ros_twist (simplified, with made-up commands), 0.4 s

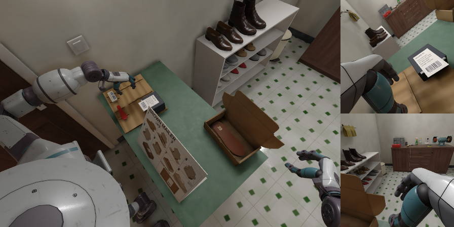R 777 -251 1029, 12 56 -82, 99 -9 8, 50, tips 21 23 153, 30 93 154, 6 93 154. L 438 625 952, 1 5 -100, -100 7 -1, 66, tips 22 -14 153, 30 -101 155, 6 -101 155. Base. Camera 306 -97 1735, 26 44 -86, 79 -61 -7

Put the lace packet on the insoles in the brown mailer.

right_twist: {linear: {x: 0.000, y: 0.000, z: 0.000}, angular: {x: 0.00, y: 0.00, z: 0.00}}
right_gripper: {position: 0.049}
right_thumb: {thumb_x: 0.000, thumb_y: 0.000, thumb_z: 0.000}
right_index: {index_x: 0.000, index_y: 0.000, index_z: 0.000}
right_middle: {middle_x: 0.000, middle_y: 0.000, middle_z: 0.000}
left_twist: {linear: {x: -0.150, y: 0.180, z: -0.021}, angular: {x: 0.05, y: 0.01, z: 0.10}}
left_gripper: {position: 0.066}
left_thumb: {thumb_x: 0.000, thumb_y: 0.000, thumb_z: 0.000}
left_index: {index_x: 0.000, index_y: 0.000, index_z: 0.000}
left_middle: {middle_x: 0.000, middle_y: 0.000, middle_z: 0.000}
cmd_vel: {linear: {x: 0.000, y: 0.000}, angular: {z: 0.000}}
